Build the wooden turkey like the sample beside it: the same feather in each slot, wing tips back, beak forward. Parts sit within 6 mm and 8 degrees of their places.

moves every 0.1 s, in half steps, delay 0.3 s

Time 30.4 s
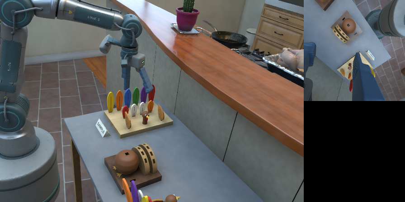C531 R488635503499600500412500547090e396558484

R498500500
hold
hold
hold
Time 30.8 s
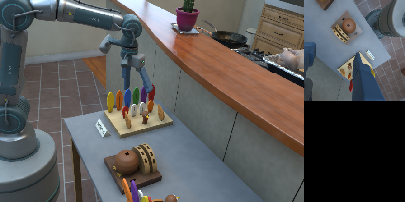C531 R488635503499600500412500547090e396560484

R497512518502502498460
R499526540504506496460
R503540562504512494460
R506548575507516493500
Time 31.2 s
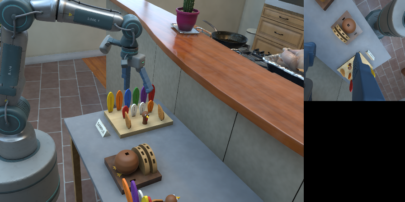C531 R488637504500600500412500548090e396560484

R505554581509516493460
R503552583511518491467
R503552583511518491500
R503552583511520491500
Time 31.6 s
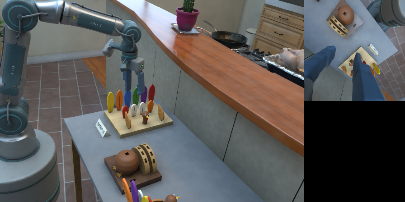C531 R489646517503600503417501556050e398561487

R505552583511520489500
R505554583511520489500
R505552583511520489500
R505554583511520489500
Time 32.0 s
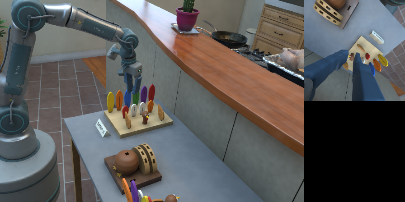C531 R490659537512599509427503568018e402563493

R505552583511520489500
R507552583511520491500
R507552583511518491500
R505552581511516491500
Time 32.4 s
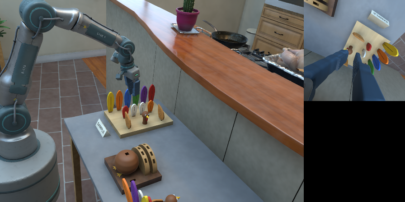C531 R492671555520597512439503579018e407565501

R504550569509514491500
R503546554507512493500
R503538532
R501528514504502498500
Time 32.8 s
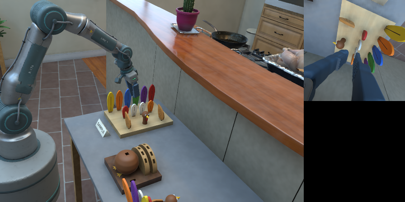C531 R493683572528595515449501586018e413571511

R500512502
R498502498
hold
hold
